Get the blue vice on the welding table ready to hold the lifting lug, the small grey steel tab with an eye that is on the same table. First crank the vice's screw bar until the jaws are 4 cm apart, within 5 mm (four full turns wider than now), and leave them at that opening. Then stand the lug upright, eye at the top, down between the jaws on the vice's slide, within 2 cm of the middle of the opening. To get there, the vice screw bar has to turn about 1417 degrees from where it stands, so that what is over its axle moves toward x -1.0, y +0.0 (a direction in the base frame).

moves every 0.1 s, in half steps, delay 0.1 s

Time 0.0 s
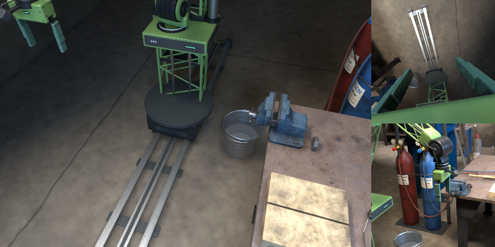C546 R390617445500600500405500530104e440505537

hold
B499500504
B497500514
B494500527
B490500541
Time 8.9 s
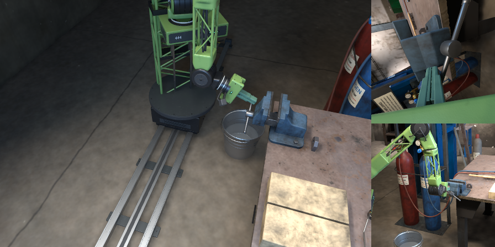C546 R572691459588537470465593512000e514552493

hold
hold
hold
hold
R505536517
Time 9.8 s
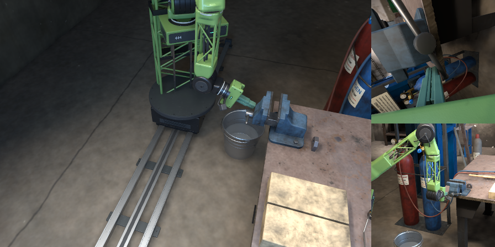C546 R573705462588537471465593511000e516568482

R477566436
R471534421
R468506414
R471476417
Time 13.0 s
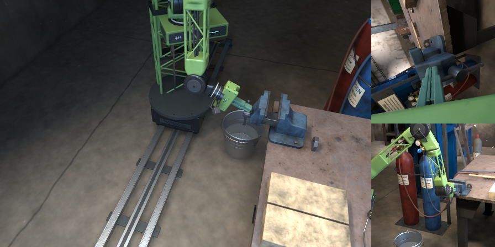C546 R565686448588538470464593512000e508550494

R526542580
R516552555
R504544531
R473516522
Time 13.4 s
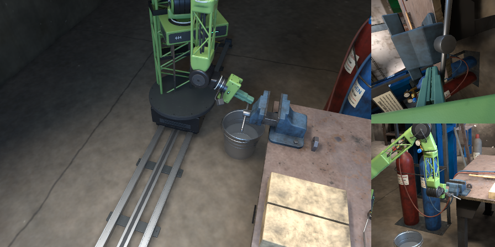C546 R570694462588537470465593512000e513556489

R448490521
R456482516
R483494505
hold
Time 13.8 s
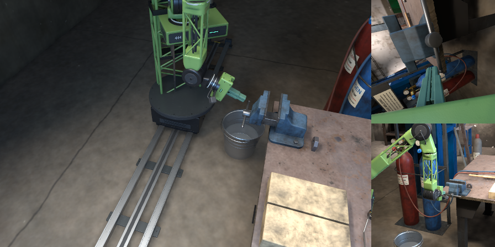C546 R562693465588537470465593512000e506554490

hold
hold
hold
R492472499511512506540
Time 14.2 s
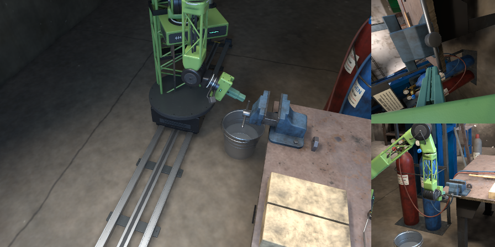C546 R562693465588537471465593512000e506554490

R483444500520522509540
R486420503521526512540
R493420495521526512540
R499412497521524512540
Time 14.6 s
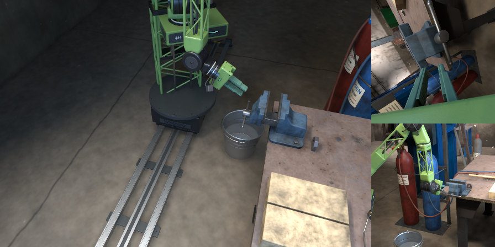C546 R559679465579549463462586532038e507534508

R499410496521524512538
R512412485521526512500
R529416474521528512500
R546432461523528513500
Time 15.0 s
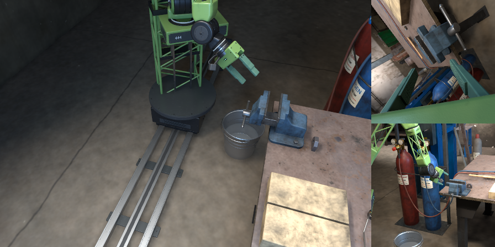C546 R562660462566562458463576553076e512514533

R558452451523526513500
R560470445520526509500
R556484452516522508500
R549494460516518508500
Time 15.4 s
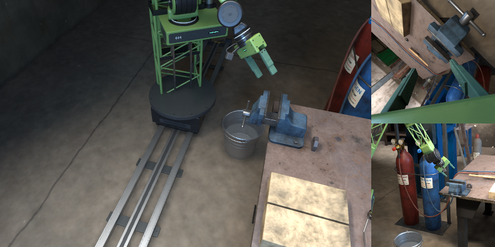C546 R574652452553573457469564570076e521510541

R543498463514516507500
R537498469511514506500
R530500475509512505500
R527502478507510505500
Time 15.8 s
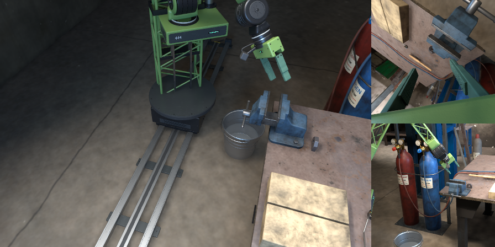C546 R582652445545580459474555579076e528513540

R527502478508510503500
R527500478508510503500
R527500478509510505500
R527502480509510505500
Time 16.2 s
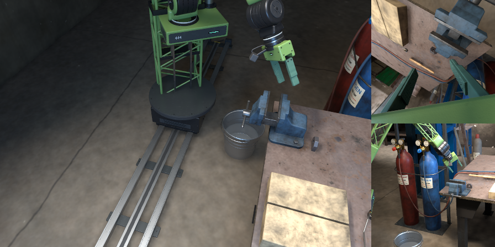C546 R588652440540583461478550584076e533515538

R527502480508510503500
R527502478508510503500
R525500479507510505500
R525502479507510505500
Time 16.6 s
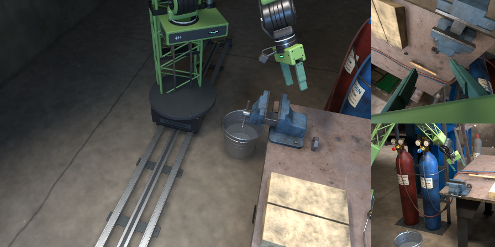C546 R594653435534587463483544588076e537518535

R530502477509510503500
R536506471513512505500
R542508466512516507500
R543510465512518509500
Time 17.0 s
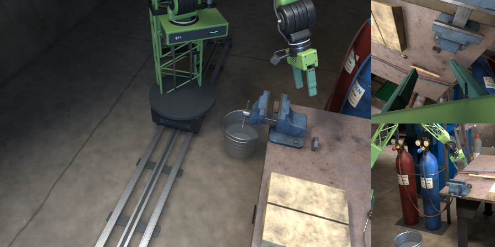C546 R602654429528591468490536593076e544524530

R553522460516520508500
R562540452522524510500
R560564454523528513500
R549578465521528512500
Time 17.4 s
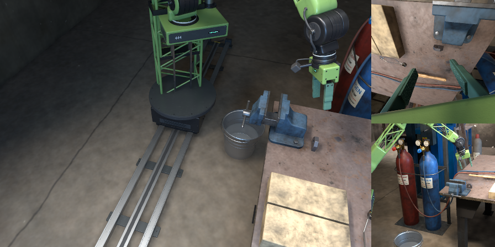C546 R614662420515597479504521598076e556539519

R532592477521528512500
R517600487524528511500
R510590497524528511500
R501570504521526512500
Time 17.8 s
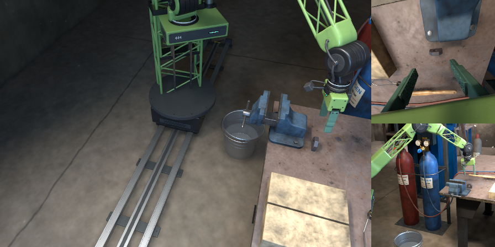C546 R618682417504600494524505597076e566559506

R498538506514516507500
hold
hold
hold
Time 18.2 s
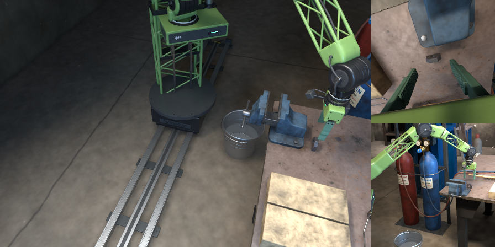C546 R618687417500600500531500595076e568564503

R502538501
R501572503
R502590501
R499578502
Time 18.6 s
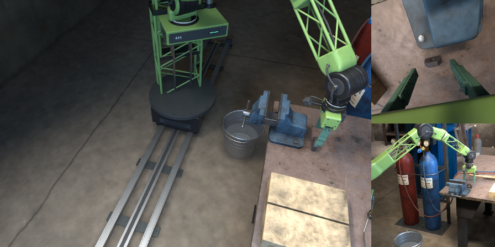C546 R618699418500600500531500595076e570570500

R499562502
R501544503
R502520501
hold
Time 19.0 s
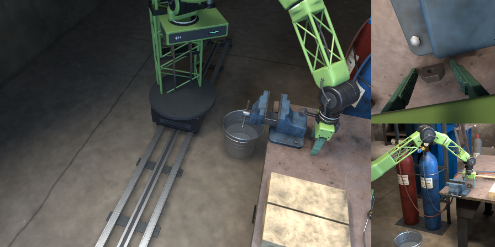C546 R618709418500600500531500595076e572576497

hold
hold
R500500500500500500464
hold
hold
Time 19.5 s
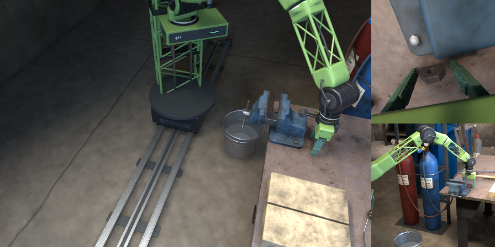C546 R618709418500600500531500595071e572576497

hold
hold
hold
R500496500
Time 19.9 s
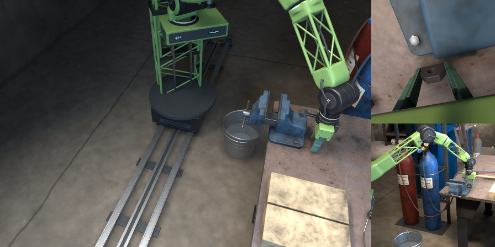C546 R618709418500600500531500595050e572576497

R500476500
R500448500
R500420500
R498404499
